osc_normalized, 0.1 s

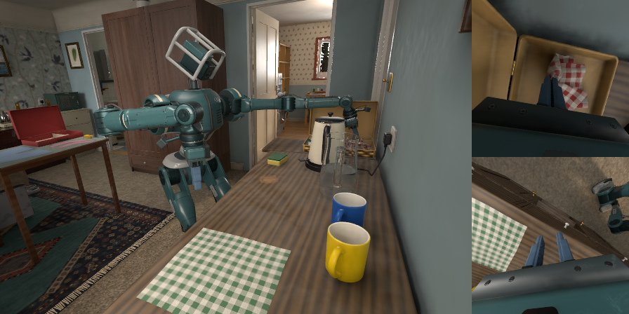R 522 -317 108, 1 0 -100, -93 37 -1, 25. L 559 660 63, 30 20 -93, 42 -90 -6, 2. Base. Camera 1112 -650 413, -73 60 -32, 65 76 -4

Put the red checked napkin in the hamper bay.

[0.000, 0.000, 0.000, 0.000, 0.000, 0.000, 0.54, -0.015, 0.030, -0.050, 0.010, 0.006, -0.001, 1.00, 0.000, 0.000, 0.000]
